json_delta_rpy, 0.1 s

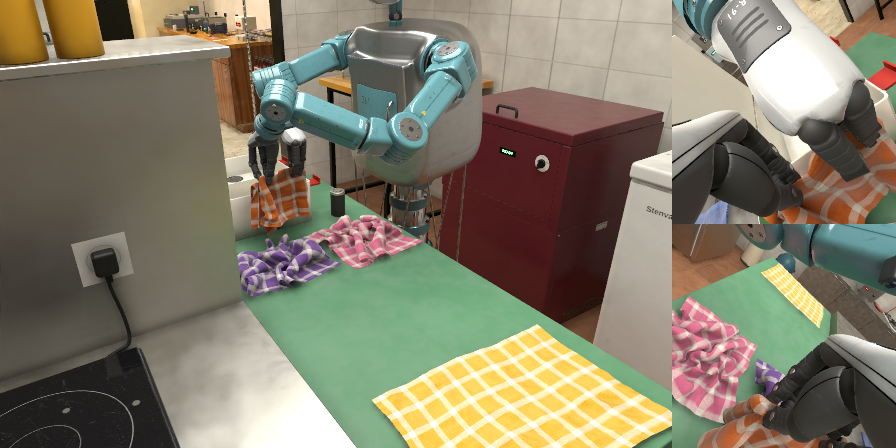R 486 166 178, 0 0 -100, 9 100 0, 0, tips 15 35 125, 23 50 125, 5 51 126. L 563 165 177, 0 0 -100, -13 99 0, 1, tips 12 -35 125, 20 -49 125, 4 -53 124. Base. Camera 1002 1228 601, -46 -78 -44, -85 52 -3

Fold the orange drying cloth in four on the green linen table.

{"right": {"position": {"x": 0.0, "y": -2.6, "z": -2.9}, "grip": 0.00}, "left": {"position": {"x": 0.1, "y": -2.7, "z": -3.3}, "grip": 0.00}}
